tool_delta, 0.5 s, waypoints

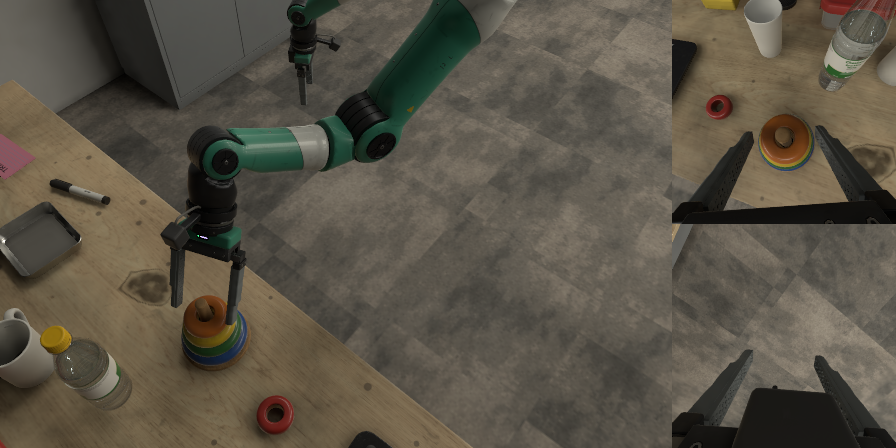R -83 950 1150, 0 100 0, 15 0 99, 80. L -200 703 352, -17 85 -50, -95 0 32, 80. Base. Camera 1719, 0 81 58, 100 0 0

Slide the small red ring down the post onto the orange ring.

R500500500 L554441482506502491500 B500500500
